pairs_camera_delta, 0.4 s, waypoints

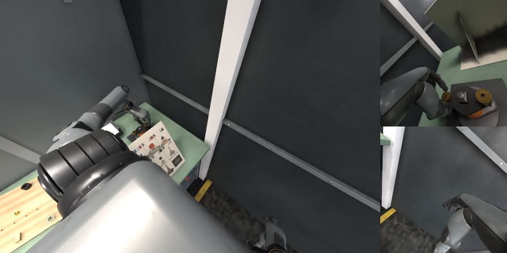R 307 453 545, 0 61 79, 64 -61 47, 96, tips 17 -13 122, 29 106 123, 6 107 125, -18 107 121. L -297 -19 837, 6 61 79, -99 -5 11, 16, tips 17 -24 123, 26 -69 125, 6 -44 75, -13 -40 66. Base. Head 40 52. Camera 1543, 0 -62 -78

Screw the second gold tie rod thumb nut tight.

R: position x=+0 y=+0 z=+0 thumb thumb_x=+0 thumb_y=+0 thumb_z=+0 index index_x=+0 index_y=+0 index_z=+0 middle middle_x=+0 middle_y=+0 middle_z=+0 ring ring_x=+0 ring_y=+0 ring_z=+0 | L: position x=+0 y=+0 z=+0 rotation rx=+0.0 ry=+0.0 rz=+0.1 grip=-16 thumb thumb_x=+0 thumb_y=-8 thumb_z=-1 index index_x=-1 index_y=+10 index_z=-1 middle middle_x=+0 middle_y=+0 middle_z=+0 ring ring_x=+0 ring_y=+0 ring_z=+0 | base forward=+0 left=+0 turn_left=+0.0
